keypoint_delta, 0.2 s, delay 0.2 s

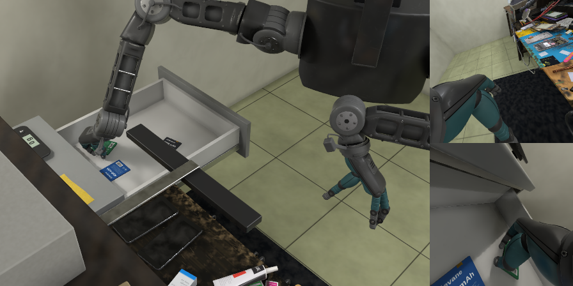R -375 1069 1161, 11 97 23, -90 0 43, 10, tips 15 29 124, 15 64 125, 6 43 75, -10 40 66. L 308 835 726, -26 96 -7, -82 -19 53, 96, tips 15 12 123, 21 -106 124, 4 -106 125, -13 -107 122. Base. Camera 1084, 0 66 75, 100 0 0

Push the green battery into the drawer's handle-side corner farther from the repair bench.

R511510526517484539526484537t500501500i499501501m500500500r500500500 L501500500 B500500500
